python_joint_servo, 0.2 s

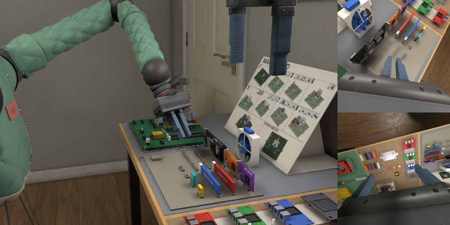R joints 0 112 19 105 -63 101 -158, 576 -591 362, 0 0 -100, 0 100 0, 110. L joints 117 28 -117 126 -105 34 42, 621 -109 83, 26 -56 -79, -91 -42 0, 13. Torso joints 500. Base. Camera 324 -1054 435, 25 93 -28, 97 -26 -2
right.servo_j([0.007, 1.963, 0.334, 1.839, -1.097, 1.765, -2.760])
right.gripper.move(0.110)
left.servo_j([2.033, 0.492, -2.042, 2.194, -1.840, 0.585, 0.741])
left.gripper.move(0.013)
torso.move(0.500)
base.move(0.000, 0.000, 0.000)

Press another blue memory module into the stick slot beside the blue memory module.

left.servo_j([2.008, 0.396, -2.020, 2.096, -1.664, 0.523, 0.486])
